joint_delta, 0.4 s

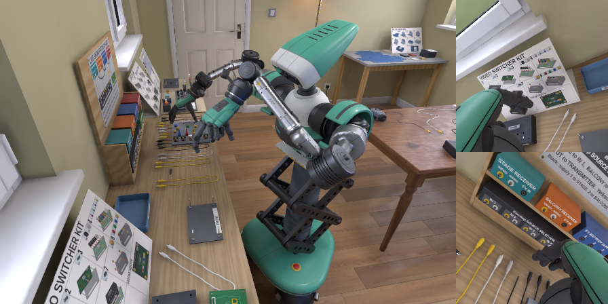R joints 68 113 -55 131 73 -60 54, 415 -433 200, 1 0 -100, 92 -39 1, 96, tips 15 -12 123, 21 106 124, 4 106 125, -13 107 122, -28 104 102. L joints 104 33 -54 102 64 -109 55, 528 100 386, 0 0 -100, -100 0 0, 96, tips 15 12 123, 24 -105 124, 6 -106 125, -10 -40 66, -21 -39 60. Torso joints 190. Base. Camera 855 728 805, -43 -72 -54, -86 51 1

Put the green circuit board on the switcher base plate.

R500500499501499500501500t500500500i500500500 L494552473519521551480496t500493501i500510501m500507500r500500500l501500500 B500500500
